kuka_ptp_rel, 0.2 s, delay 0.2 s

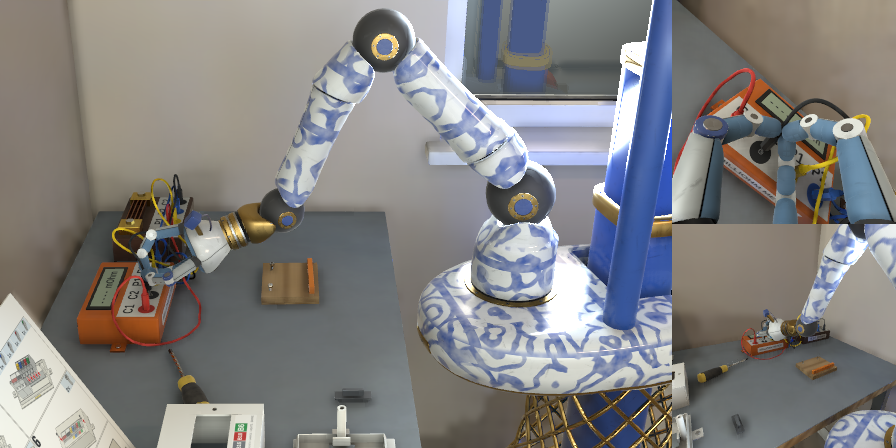R joints 19 37 5 120 -20 -48 91, 674 -91 94, 94 3 -33, 5 -100 7, 2, tips 0 -12 133, 4 4 132, -6 7 132. Torso joints 454. Base. Camera 690 1273 833, -22 -87 -44, -97 24 1

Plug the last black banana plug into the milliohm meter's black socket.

PTP_REL {A1 1.04, A2 -0.42, A3 2.02, A4 -2.79, A5 -1.96, A6 9.01, A7 3.59}
GRIP(0.0)
SET_index({index_x -1.5, index_y -0.7, index_z -1.1})
SET_middle({middle_x 1.0, middle_y -1.1, middle_z -1.0})
